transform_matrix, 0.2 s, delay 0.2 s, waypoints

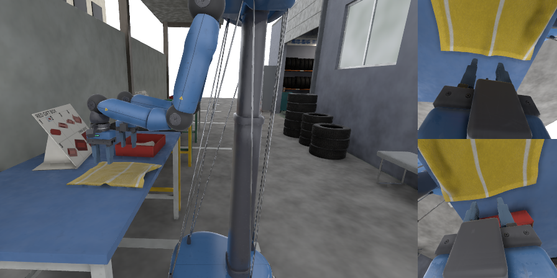R 446 -89 908, 0 0 -100, 99 -14 0, 44. L 477 129 908, 0 0 -100, -99 14 0, 44. Base. Camera 90 978 1232, -4 -97 -26, -100 3 3
right matrix: 0.144 0.990 -0.002 0.446 0.989 -0.144 -0.004 -0.089 -0.004 -0.001 -1.000 0.908; gripper: 0.044
left matrix: -0.139 -0.990 0.001 0.477 -0.990 0.139 0.002 0.129 -0.003 -0.001 -1.000 0.908; gripper: 0.044
base: 0.000 0.000 0.000

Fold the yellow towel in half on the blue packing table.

right matrix: 0.134 0.991 0.000 0.446 0.991 -0.134 -0.001 -0.089 -0.001 0.000 -1.000 0.858
left matrix: -0.136 -0.991 0.003 0.477 -0.991 0.136 0.005 0.129 -0.005 -0.002 -1.000 0.868
base: 0.000 -0.001 0.000
